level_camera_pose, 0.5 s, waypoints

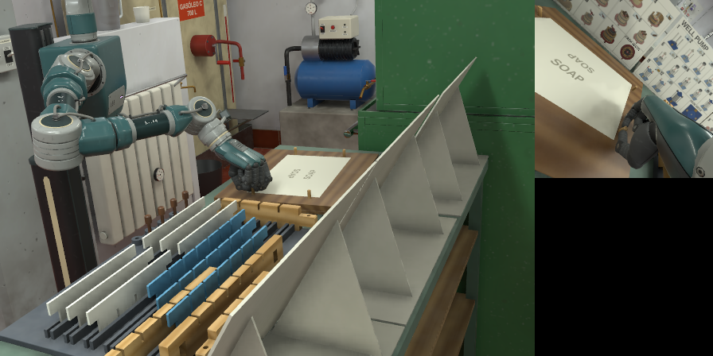R -70 524 1370, 6 100 -4, 93 -7 -37, 0, tips 18 35 107, 19 55 108, 6 45 65, -10 42 57, -22 41 52. Base. Camera 551, -2 34 94, 100 7 0
R482631593506600496593493463000t500500500i500500500m500500500r500500500l500500500 B500500500

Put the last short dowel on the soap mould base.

R482631593506600496593492463008t500493501i499509500m500499503r500500502l500500502
